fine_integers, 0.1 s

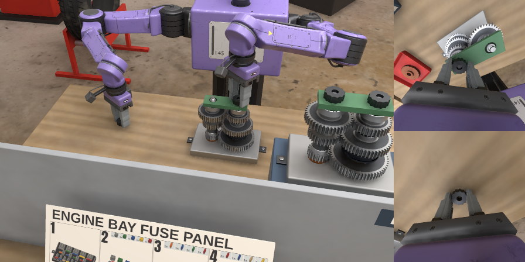R 427 -352 814, 0 0 -100, -59 -81 0, 35. L 478 43 991, 0 0 -100, -68 -74 0, 35. Base. Camera 1388 94 1662, -74 -14 -66, -18 98 -1
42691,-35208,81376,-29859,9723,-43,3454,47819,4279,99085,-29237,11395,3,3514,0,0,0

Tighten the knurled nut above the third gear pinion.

42697,-35223,81389,-29849,9723,-42,39,47777,4218,99072,-27878,14383,-1,0,-2,-5,1
